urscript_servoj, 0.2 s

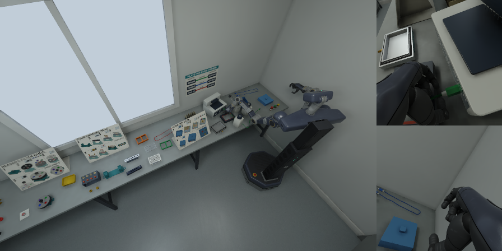R joints 23 43 0 115 38 -96 -3, 530 -230 333, 43 28 -86, 87 14 48, 36, tips 15 12 112, 15 82 113, 6 43 74, -10 40 66, -21 39 59. L joints 10 49 15 50 -42 -87 107, 596 468 43, 37 4 -93, 52 -83 17, 11, tips 17 -29 106, 18 -64 107, 6 -44 70, -10 -41 63, -22 -40 57. Torso joints 580. Base. Camera -683 1164 1580, 59 -10 -80, -18 -98 -1
servoj([0.3945, 0.7563, -0.0021, 2.0055, 0.6717, -1.6825, -0.0496]) # right
rq_move(160) # right
set_thumb([0.015, 0.012, 0.112]) # right
set_index([0.015, 0.082, 0.113]) # right
set_middle([0.006, 0.043, 0.074]) # right
set_ring([-0.010, 0.040, 0.066]) # right
set_little([-0.021, 0.039, 0.059]) # right
servoj([0.1797, 0.8609, 0.2632, 0.8735, -0.7253, -1.5106, 1.8655]) # left
rq_move(227) # left
set_thumb([0.017, -0.029, 0.106]) # left
set_index([0.018, -0.064, 0.107]) # left
set_middle([0.006, -0.044, 0.070]) # left
set_ring([-0.010, -0.041, 0.063]) # left
set_little([-0.022, -0.040, 0.057]) # left
set_torso([0.580])
set_base([0.000, 0.000, 0.0000])

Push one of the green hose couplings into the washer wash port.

servoj([0.3943, 0.7564, -0.0023, 2.0041, 0.6712, -1.6816, -0.0500]) # right
rq_move(159) # right
set_thumb([0.014, 0.012, 0.112]) # right
set_middle([0.006, 0.043, 0.075]) # right
set_ring([-0.010, 0.041, 0.065]) # right
servoj([0.1796, 0.8820, 0.2617, 0.9343, -0.7267, -1.5737, 1.8149]) # left
rq_move(217) # left
set_thumb([0.017, -0.026, 0.107]) # left
set_index([0.017, -0.068, 0.108]) # left
set_middle([0.006, -0.043, 0.074]) # left
set_ring([-0.010, -0.041, 0.065]) # left
set_little([-0.022, -0.040, 0.059]) # left
